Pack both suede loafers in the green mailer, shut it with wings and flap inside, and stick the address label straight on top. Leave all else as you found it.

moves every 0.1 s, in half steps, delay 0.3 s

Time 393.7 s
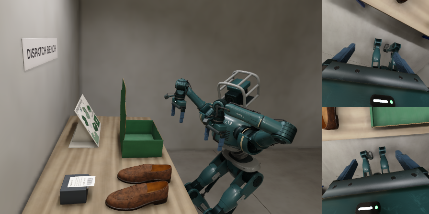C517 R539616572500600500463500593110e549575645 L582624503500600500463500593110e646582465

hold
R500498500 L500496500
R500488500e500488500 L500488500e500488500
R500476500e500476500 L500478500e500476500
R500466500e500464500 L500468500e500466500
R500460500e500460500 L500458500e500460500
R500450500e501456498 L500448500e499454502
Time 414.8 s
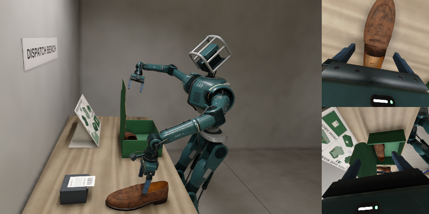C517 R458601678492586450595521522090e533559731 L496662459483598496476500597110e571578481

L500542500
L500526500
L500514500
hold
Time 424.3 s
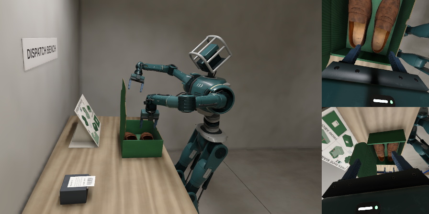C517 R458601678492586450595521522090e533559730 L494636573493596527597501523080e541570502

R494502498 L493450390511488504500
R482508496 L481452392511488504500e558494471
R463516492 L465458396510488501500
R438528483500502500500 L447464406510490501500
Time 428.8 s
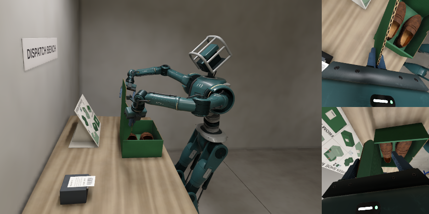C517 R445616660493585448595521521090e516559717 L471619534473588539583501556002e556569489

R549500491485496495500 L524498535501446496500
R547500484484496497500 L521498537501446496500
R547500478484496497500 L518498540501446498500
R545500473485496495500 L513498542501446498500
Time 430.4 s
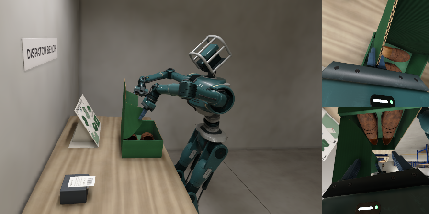C517 R472616642503563423596521521090e530567730 L480619562456588484466500594002e540555506

R526514498500502500500 L518512504497502514500
R544526500 L530524506494502525500
R556536504500502500500e535512522 L539538509492502535500
R559548507e537514523 L544550508490502543500
R556554508 L543558510490502543500
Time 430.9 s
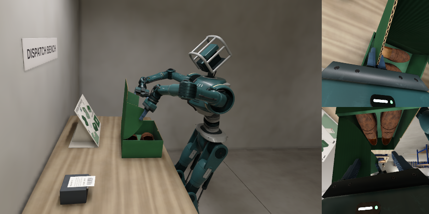C517 R475617642503563423596521520090e531568731 L481620562451586483466499594002e540555506

R550560508 L539564509490502543500
R542560508 L535564510491502539500e463576542
R530548506e507510504 L527554507493502527500e471562541
R518532504e508510503 L517538506497502516500e486542529
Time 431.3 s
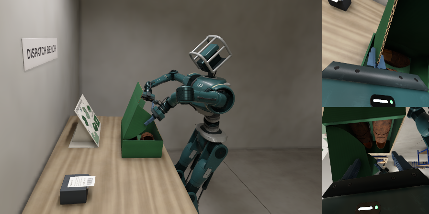C517 R487627644501563423596521519090e539571736 L490629564427564478467494594003e537563507

R509516503 L511524504499502504500
R504506501
hold
hold
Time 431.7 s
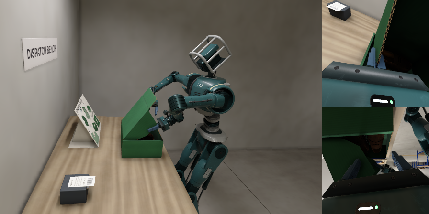C517 R493637645502563423596521519090e542574737 L495639565412541475469491595002e530577516

R495490509500500500493
R489478520
R477458530504500499500
R465438537513500500500
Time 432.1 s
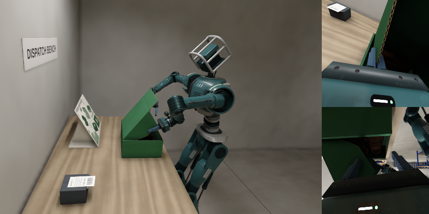C517 R493637646502563423596521519086e542574737 L495639565412540475469490594002e530578517

R453420528528502499500
R446406518539504498500
R442398508547506499500e436444464
R442396502551506498500e426426450
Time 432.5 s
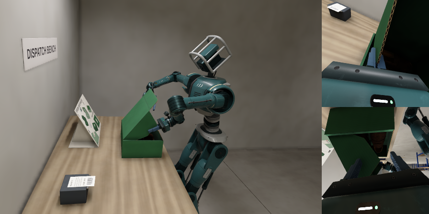C517 R488627652501568427596519520083e545574738 L495639565412540475469491594002e530578517

R447396489555506499500e418412430
R454402472555506499500e419402409
R468412451551506500500e426402393
R480430432544504500500e439414387
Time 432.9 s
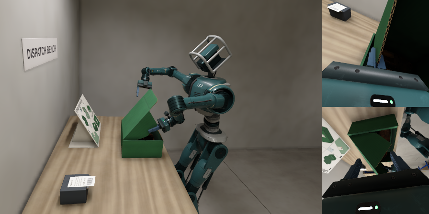C517 R476605653500589455597511521083e533563731 L495639565412540475469491594002e530578517

R498458411532502500500e451434389
R515482393519502500500e462454399
R526498384511502499500e469468403
R530504379506500500500e472476400
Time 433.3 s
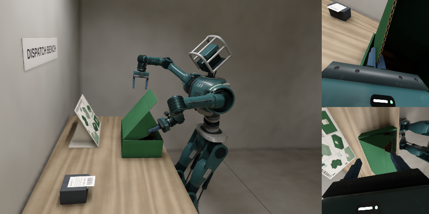C517 R470588641500599489598503520083e517543710 L495639565412540475469491594002e530578517

R529506381504500499500e479482400
R526504391504500499500e484486402
R520504416
R514502446502500501500
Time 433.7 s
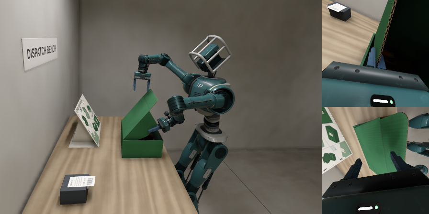C517 R476587616500600498598501520083e510535688 L495640565412540475469491594002e530578517

R506502477 L503508503
hold
R498500499
hold
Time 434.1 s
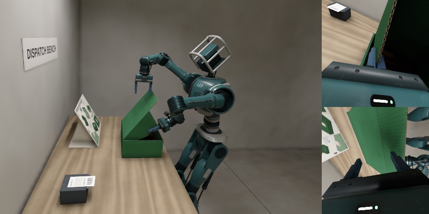C517 R480588601500600501598500519083e508533671 L495639565412540475469491595002e530578517

R501500503
R507504504
R515508505
R527516507
R535524510
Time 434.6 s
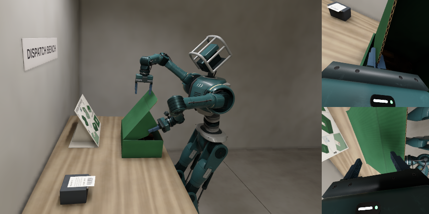C517 R480588600500600500598500519083e508533670 L495639565412540475468491594002e530578517

R537534510
R535544508
R528554505
R518562504
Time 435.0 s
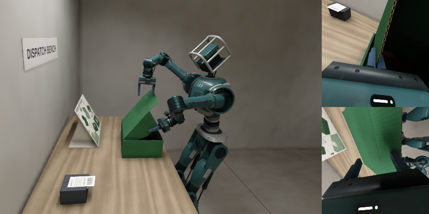C517 R486592602499600500598501519082e508533673 L496640565412540475469491595003e530578517

R504564501e489518496
R492564499e488520492
R480560497e485526489
R472554495e485528487
